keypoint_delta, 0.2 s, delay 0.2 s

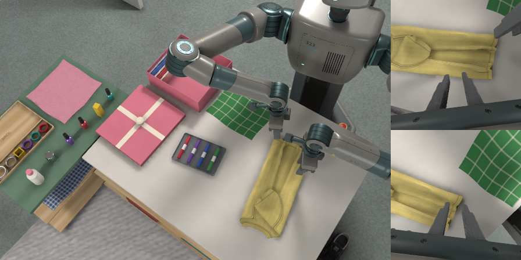R 201 1434 714, 10 99 -3, 20 1 98, 32. L 268 1423 561, -8 100 2, 20 0 98, 32. Base. Camera 1527, -7 89 45, 100 8 0

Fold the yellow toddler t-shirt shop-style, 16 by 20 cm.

R494501506494500497517499490 L539501533506499502485499509 B500500500
